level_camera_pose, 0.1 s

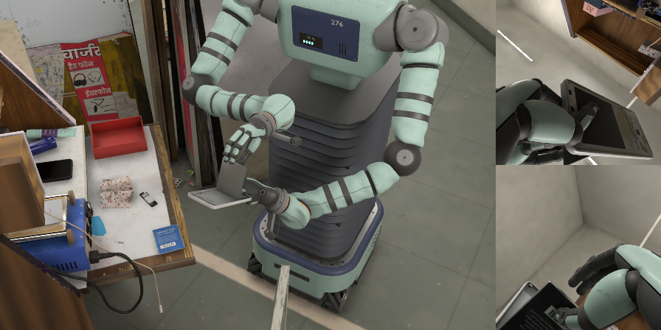R -37 800 897, -48 50 -72, -30 -86 -40, 26, tips 13 20 105, 18 59 105, 4 59 105. L -31 877 883, -40 -61 -69, 67 32 -67, 0, tips 36 -50 94, 17 -34 102, 4 -25 95. Camera 1034, -1 67 74, 100 1 0
R491700474452550428470414460026t500500500i500500500m500500500 L492719471460439431567532433000t500500500i500500500m500500500

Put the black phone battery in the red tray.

R490700474454558433465419454000t503529489i499482494m500490496 Lt487474477i497526478
